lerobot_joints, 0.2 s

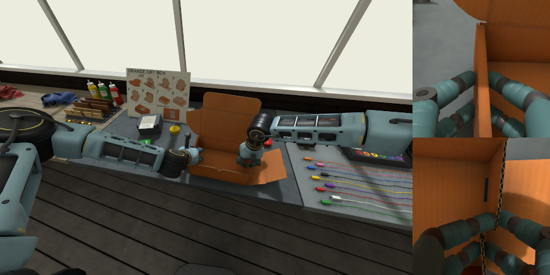R joints 110 31 -122 99 -85 63 -24, 510 -126 55, 17 -2 -99, -2 -100 1, 0, tips 19 7 122, 19 20 129, -19 8 128, -19 -6 127. L joints 102 39 -124 122 -154 60 15, 534 101 66, 76 -13 -64, -13 -99 4, 6, tips 19 10 132, 19 -12 132, -19 -12 127, -19 9 126. Torso joints 679. Base. Head 6 43. Camera 136 9 535, 73 7 -68, 10 -99 0
{"right_j1.pos": 110.0, "right_j2.pos": 30.6, "right_j3.pos": -122.3, "right_j4.pos": 99.2, "right_j5.pos": -85.4, "right_j6.pos": 62.8, "right_j7.pos": -24.1, "right_grip.pos": 0, "right_thumb_x.pos": 18.7, "right_thumb_y.pos": 6.8, "right_thumb_z.pos": 121.8, "right_index_x.pos": 18.6, "right_index_y.pos": 19.6, "right_index_z.pos": 129.0, "right_middle_x.pos": -18.6, "right_middle_y.pos": 7.8, "right_middle_z.pos": 128.2, "right_ring_x.pos": -18.6, "right_ring_y.pos": -6.3, "right_ring_z.pos": 127.4, "left_j1.pos": 102.2, "left_j2.pos": 39.0, "left_j3.pos": -124.1, "left_j4.pos": 121.8, "left_j5.pos": -153.8, "left_j6.pos": 59.7, "left_j7.pos": 14.8, "left_grip.pos": 5, "left_thumb_x.pos": 18.5, "left_thumb_y.pos": 10.1, "left_thumb_z.pos": 132.0, "left_index_x.pos": 18.6, "left_index_y.pos": -11.8, "left_index_z.pos": 132.4, "left_middle_x.pos": -18.6, "left_middle_y.pos": -12.3, "left_middle_z.pos": 127.4, "left_ring_x.pos": -18.6, "left_ring_y.pos": 8.7, "left_ring_z.pos": 126.4, "t1.pos": 679.3, "forward.pos": 0.0, "left.pos": 0.0, "turn_left.pos": 0.0, "pan.pos": 5.7, "tilt.pos": 42.9}

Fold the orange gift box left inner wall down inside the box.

{"right_j1.pos": 109.9, "right_j2.pos": 30.7, "right_j3.pos": -122.3, "right_j4.pos": 99.2, "right_j5.pos": -85.3, "right_j6.pos": 62.6, "right_j7.pos": -24.3, "right_grip.pos": 0, "right_thumb_x.pos": 18.5, "right_thumb_y.pos": 19.6, "right_thumb_z.pos": 111.4, "right_index_x.pos": 18.6, "right_index_y.pos": 0.0, "right_index_z.pos": 121.7, "right_middle_x.pos": -18.6, "right_middle_y.pos": -4.8, "right_middle_z.pos": 121.9, "right_ring_x.pos": -18.6, "right_ring_y.pos": 5.3, "right_ring_z.pos": 121.6, "left_j1.pos": 102.0, "left_j2.pos": 38.7, "left_j3.pos": -124.2, "left_j4.pos": 121.5, "left_j5.pos": -153.7, "left_j6.pos": 59.6, "left_j7.pos": 15.1, "left_grip.pos": 0, "left_thumb_x.pos": 18.4, "left_thumb_y.pos": 4.5, "left_thumb_z.pos": 130.0, "left_index_x.pos": 18.6, "left_index_y.pos": -9.7, "left_index_z.pos": 130.9, "left_middle_x.pos": -18.6, "left_middle_y.pos": 3.3, "left_middle_z.pos": 119.0, "left_ring_x.pos": -18.6, "left_ring_y.pos": 1.8, "left_ring_z.pos": 122.8, "t1.pos": 678.7, "forward.pos": 0.0, "left.pos": 0.0, "turn_left.pos": 0.0, "pan.pos": 5.7, "tilt.pos": 42.9}
